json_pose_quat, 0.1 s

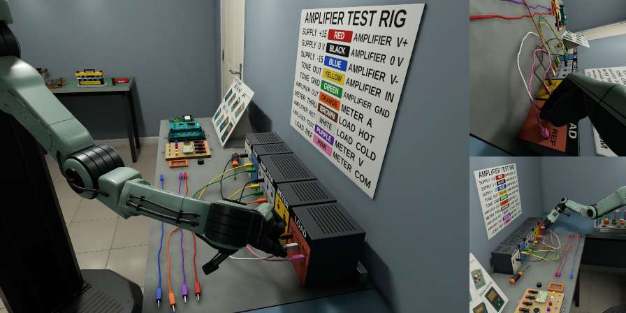R 790 172 81, 53 40 -75, -60 80 0, 0, tips 23 49 149, 25 62 150, 8 53 79, -14 50 70. Base. Camera 944 -334 576, -44 78 -44, 87 49 1
{"arm": {"position": [0.790, 0.172, 0.081], "rotation": [0.337, -0.295, 0.887, 0.111], "gripper": 0.000, "thumb": [0.023, 0.049, 0.149], "index": [0.025, 0.062, 0.150], "middle": [0.008, 0.053, 0.079], "ring": [-0.014, 0.050, 0.070]}, "base": [0.000, 0.000, 0.000]}

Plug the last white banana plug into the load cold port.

{"arm": {"position": [0.791, 0.173, 0.081], "rotation": [0.340, -0.294, 0.886, 0.112], "gripper": 0.006, "thumb": [0.020, 0.037, 0.149], "index": [0.022, 0.076, 0.150], "middle": [0.008, 0.051, 0.088], "ring": [-0.014, 0.050, 0.078]}, "base": [0.000, 0.000, 0.001]}
